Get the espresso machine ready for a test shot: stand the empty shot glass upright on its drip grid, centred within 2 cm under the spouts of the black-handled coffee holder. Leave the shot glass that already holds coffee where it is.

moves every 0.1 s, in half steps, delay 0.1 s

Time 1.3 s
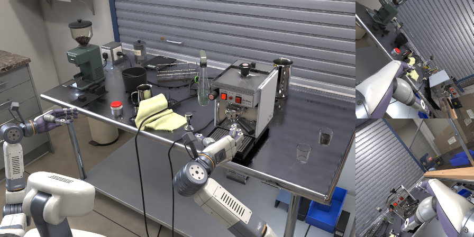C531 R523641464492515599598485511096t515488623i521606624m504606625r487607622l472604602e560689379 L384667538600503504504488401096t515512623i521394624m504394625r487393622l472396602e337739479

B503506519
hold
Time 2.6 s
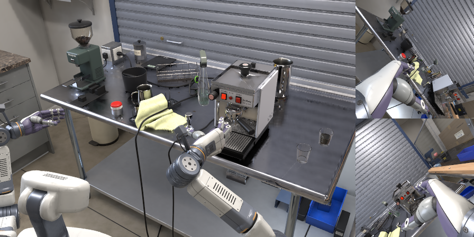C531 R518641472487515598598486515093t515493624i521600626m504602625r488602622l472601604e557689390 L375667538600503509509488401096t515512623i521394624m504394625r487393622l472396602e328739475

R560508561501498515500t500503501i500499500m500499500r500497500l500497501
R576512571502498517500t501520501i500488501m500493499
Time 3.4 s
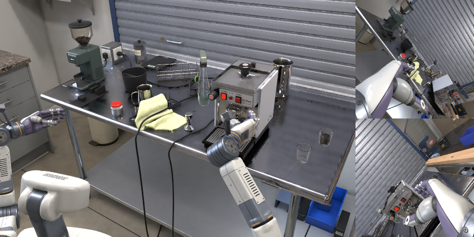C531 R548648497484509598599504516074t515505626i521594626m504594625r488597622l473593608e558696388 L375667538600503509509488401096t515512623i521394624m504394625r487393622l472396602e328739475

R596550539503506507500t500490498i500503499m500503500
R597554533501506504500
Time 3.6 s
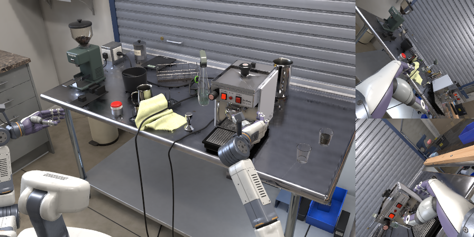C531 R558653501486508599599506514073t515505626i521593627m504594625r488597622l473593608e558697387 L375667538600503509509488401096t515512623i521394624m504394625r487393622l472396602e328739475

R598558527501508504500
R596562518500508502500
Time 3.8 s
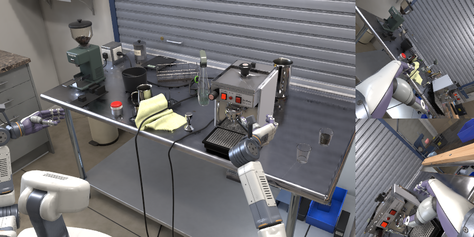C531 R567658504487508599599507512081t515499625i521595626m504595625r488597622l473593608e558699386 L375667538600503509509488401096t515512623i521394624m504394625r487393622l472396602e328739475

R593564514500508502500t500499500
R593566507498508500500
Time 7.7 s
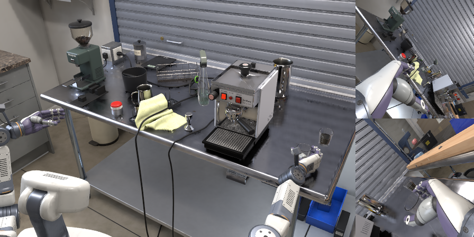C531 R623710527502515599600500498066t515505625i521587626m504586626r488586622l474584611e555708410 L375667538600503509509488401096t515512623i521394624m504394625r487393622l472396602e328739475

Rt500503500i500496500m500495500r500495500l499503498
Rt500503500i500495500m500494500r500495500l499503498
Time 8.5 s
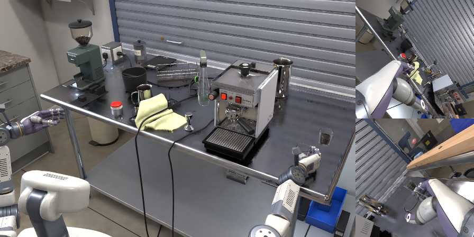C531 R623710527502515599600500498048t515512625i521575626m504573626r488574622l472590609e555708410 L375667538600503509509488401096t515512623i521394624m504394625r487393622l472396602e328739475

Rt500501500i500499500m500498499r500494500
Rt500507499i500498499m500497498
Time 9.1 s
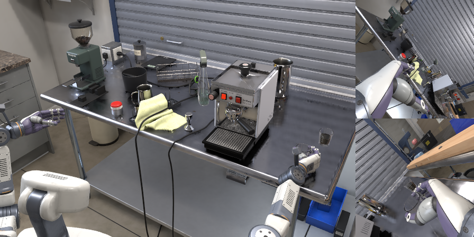C531 R623710527502515599600500498042t516515624i521573625m504571625r488570622l472590609e555708410 L375667538600503509509488401096t515512623i521394624m504394625r487393622l472396602e328739475

R497478495t499509499i500491499m500493499r500496499
R492460490t499509499
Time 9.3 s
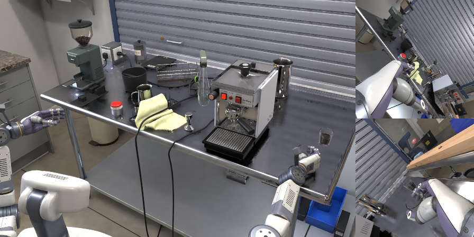C531 R623710527502515599600500498034t516520624i521570625m504569625r488569622l472590609e555708410 L375667538600503509509488401096t515512623i521394624m504394625r487393622l472396602e328739475

R485446486t500511499
R472444477
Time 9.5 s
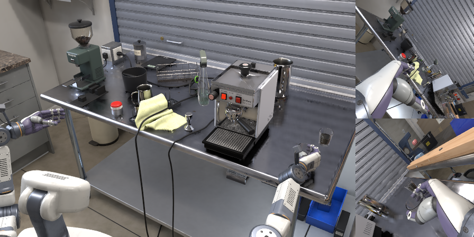C531 R622707526502515599600500498034t515519624i521569625m504567625r487568621l472590609e555707408 L375667538600503509509488401096t515512623i521394624m504394625r487393622l472396602e328739475

R456450469500502500500t501513498m500496499
R437462471500504500500e511492443
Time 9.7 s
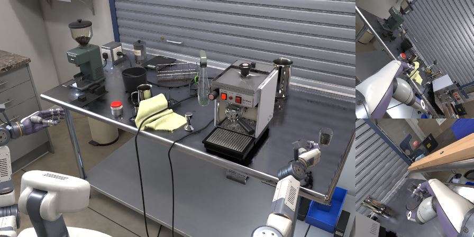C531 R620701524502515599600500498034t515519624i521568625m504566625r487568621l472590609e556705405 L375667538600503509509488401096t515512623i521394624m504394625r487393622l472396602e328739475

R418474481500506500500e507492454
R407484495500506500500
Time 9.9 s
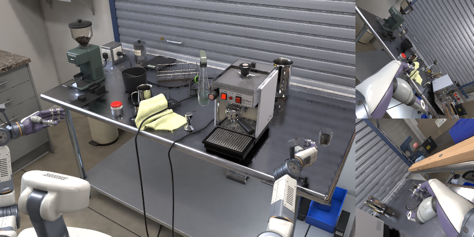C531 R614697521504515599600500496034t515519624i521568625m504567625r487568621l472590609e557704399 L375667538600503509509488401096t515512623i521394624m504394625r487393622l472396602e328739475

R402494506500508500500
R402498514500508500500
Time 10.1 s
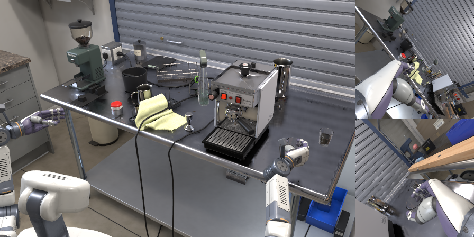C531 R606695520506515599600500494034t515519624i521568625m504567625r487568621l472590609e558704396 L375666538600503509509488401096t515512623i521394624m504394625r487393622l472396602e328739475

R403502519498506501500
R411500520498506501500e497488522 Le500500500
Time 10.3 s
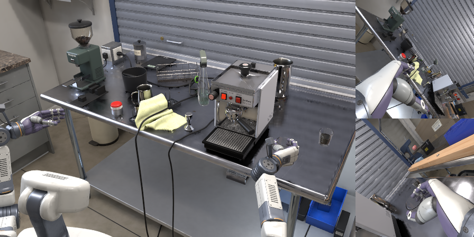C531 R594695521510515598599500490034t515519624i521568625m504567625r487568621l472590609e557704397 L375667538600503509509488401096t515512623i521394624m504394625r487393622l472396602e328739475

R426500520e497466522 Le498500500
R439498517500504500500e495452521
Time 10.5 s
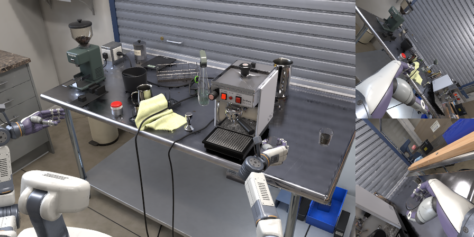C531 R587695522511516598599501488034t515519624i521568625m504567625r487568621l472590609e557703398 L375667538600503509509488401096t515512623i521394624m504394625r487393622l472396602e328739475

R443500515500506500500e493448521
R434502520498508500500e490456533
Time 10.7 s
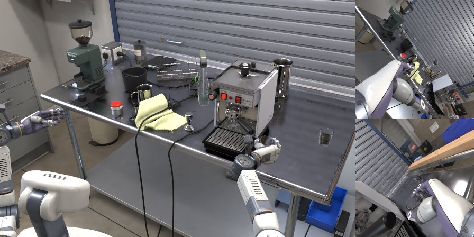C531 R579695524513516598599501486034t515519624i521568625m504567625r487568621l472590609e557696401 L375666538600503509509488401096t515512623i521394624m504394625r487393622l472396602e327739475

R422502525498508500500
R415502530498508500500
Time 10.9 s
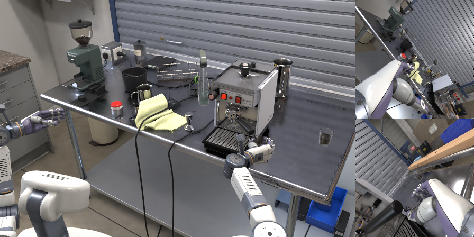C531 R575695525516516597599500484034t515519624i521568625m504567625r487568621l472590609e556694403 L375667538600503509509488401096t515512623i521394624m504394625r487393622l472396602e327739475

R415502531498508500500
R420500533498508500500
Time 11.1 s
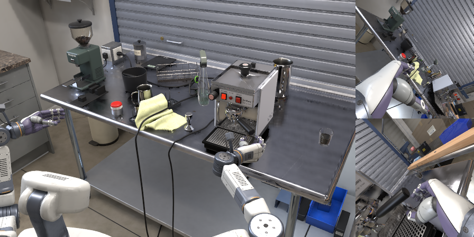C531 R566696528518517597598500482034t515519624i521568625m504567625r487568621l472590609e554692408 L375667538600503509509488401096t515512623i521394624m504394625r487393622l472396602e327739475

R425502538500508502500
R439504543500508502500
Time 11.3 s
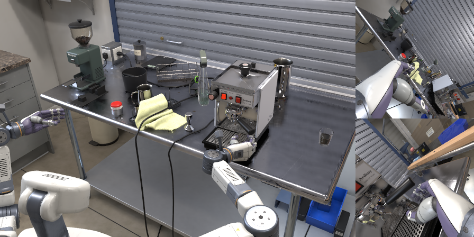C531 R559696531521517596598500479034t515519624i521568625m504567625r487568621l472590609e552691415 L375667538600503509509488401096t515512623i521394624m504394625r487393622l472396602e327739475

R454504547500506500500
R469504544498504500500
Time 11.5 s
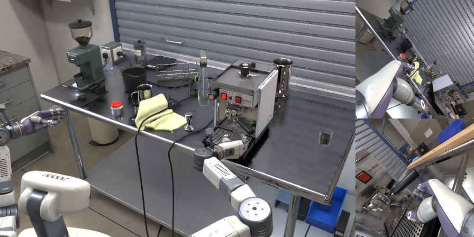C531 R552696535524517596597501476034t515519624i521568625m504567625r487568621l472590609e549690422 L375667538600503509509488401096t515512623i521394624m504394625r487393622l472396602e327739475

R482502535498504500500
R492500519
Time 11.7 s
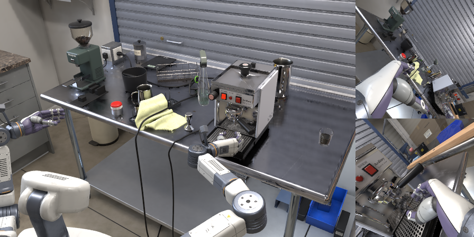C531 R549697540525518595597500474034t515519624i521568625m504567625r487568621l472590609e546689427 L375667538600503509509488401096t515512623i521394624m504394625r487393622l472396602e327739475

R497500505
hold
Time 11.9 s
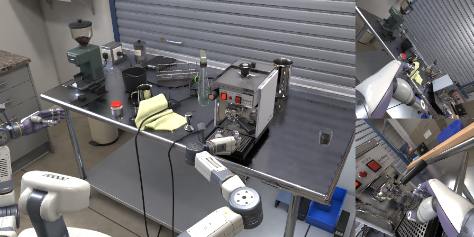C531 R547697542526518595596500473034t515519624i521568625m504567625r487568621l472590609e545689430 L375667538600503509509488401096t515512623i521394624m504394625r487393622l472396602e327739475

hold
R506502512495504497500e491490512
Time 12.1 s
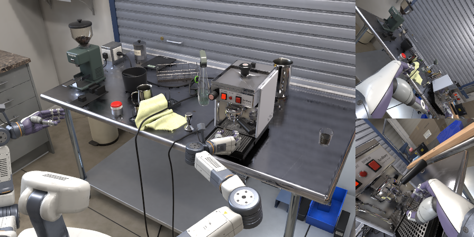C531 R547697542526518595596500473034t515519624i521568625m504567625r487568621l472590609e545689430 L375667538600503509509488401096t515512623i521394624m504394625r487393622l472396602e327739475

R512502521489510493500
R516502530485512492500
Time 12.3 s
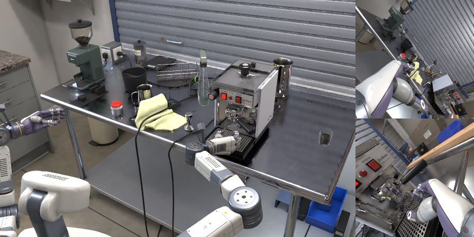C531 R548697543527519594596499473034t515519624i521568625m504567625r487568621l472590609e544688431 L375667538600503509509488401096t515512623i521394624m504394625r487393622l472396602e327739475

R517502535487510495500
R519502535493506496500
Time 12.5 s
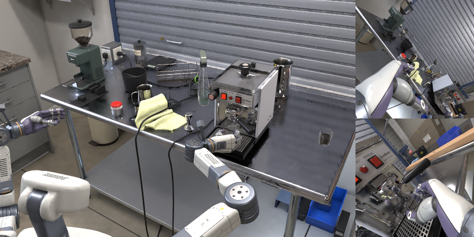C531 R549697545532522592595495469034t515519624i521568625m504567625r487568621l472590609e542687435 L375667538600503509509488401096t515512623i521394624m504394625r487393622l472396602e327739475

R517500535
R517500535e478490526
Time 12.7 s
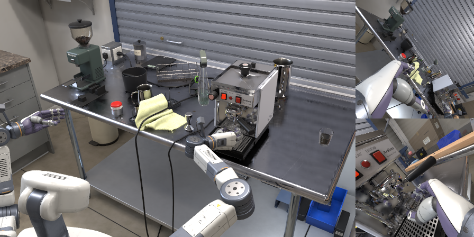C531 R551698549534525591594493467034t515519624i521568625m504567625r487568621l472590609e539687438 L375667538600503509509488401096t515512623i521394624m504394625r487393622l472396602e327739475

R517500535e476484523
R516500530e479488522
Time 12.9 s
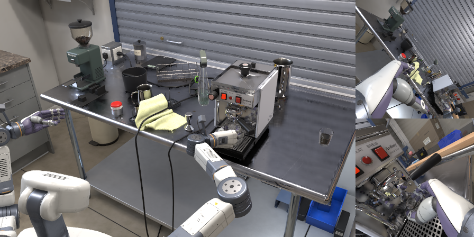C531 R553698553535525590594492466034t515519624i521568625m504567625r487568621l472590609e537687440 L375667538600503509509488401096t515512623i521394624m504394625r487393622l472396602e327739475

R515502524
R509500514
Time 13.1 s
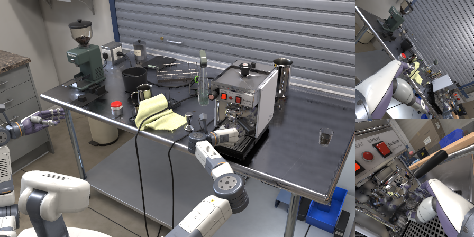C531 R555698556535525591594492466034t515519624i521568625m504567625r487568621l472590609e535685443 L375667538600503509509488401096t515512623i521394624m504394625r487393622l472396602e327739475

hold
hold
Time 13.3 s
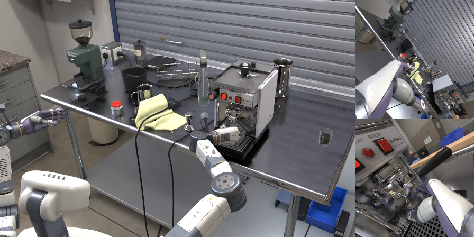C531 R556698558534525591594492466034t515519624i521568625m504567625r487568621l472590609e534685444 L375667538600503509509488401096t515512623i521394624m504394625r487393622l472396602e327739475

hold
R500500500t501506499i500496499m500498499r500499500
Rt499500500i500499500m500499500r500499500
Rt500498500i500502500m500502500r500502500l500502499
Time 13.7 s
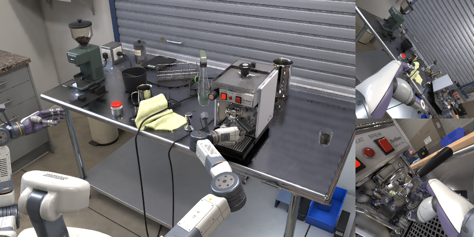C531 R556698558534525591594492466034t515519624i521568625m504567625r487568621l472590609e534685444 L375667538600503509509488401096t515512623i521394624m504394625r487393622l472396602e327739475

Rt500496500i500505500m500505500r500505500l500504498
Rt500491500i500514500m500513500r500515500l500508497
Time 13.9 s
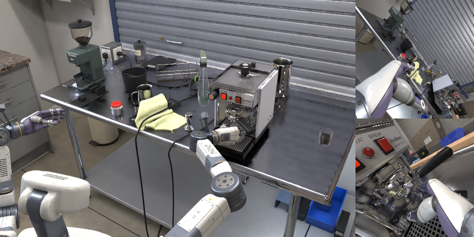C531 R556698558535525591594492466036t515517624i521569625m504567626r487568621l472590609e534685444 L375667538600503509509488401096t515512623i521394624m504394625r487393622l472396602e327739475

Rt500480500i500524500m500520500r500521500l500511495
Rt500487500i500519500m500520500r500519500
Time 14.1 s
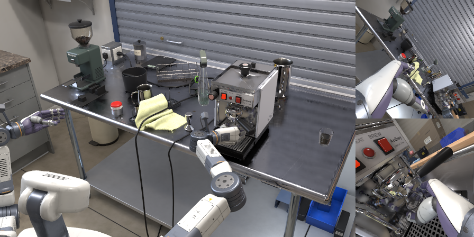C531 R556698558535525591594492466044t515514624i521574625m504572626r487573621l473591608e534685444 L375667538600503509509488401096t515512623i521394624m504394625r487393622l472396602e327739475

Ri500510500l499507497
Rl499503499
